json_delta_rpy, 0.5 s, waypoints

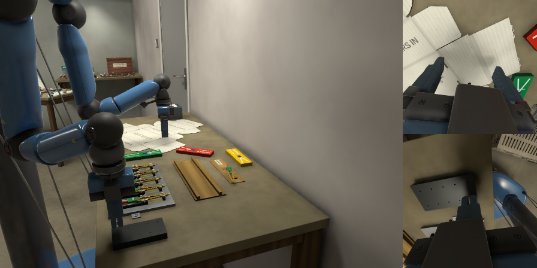R 286 -365 47, 0 0 -100, -98 -20 0, 3. L 400 286 57, 0 0 -100, 0 -100 0, 94. Base. Camera 420 -941 441, 11 94 -31, 99 -13 -2

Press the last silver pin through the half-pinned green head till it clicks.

{"right": {"position": {"x": -10.9, "y": 186.7, "z": 11.1}, "rotation": {"roll": 0.1, "pitch": 0.0, "yaw": 0.0}, "grip": 0.00}, "left": {"position": {"x": -0.1, "y": 0.2, "z": 0.0}}}
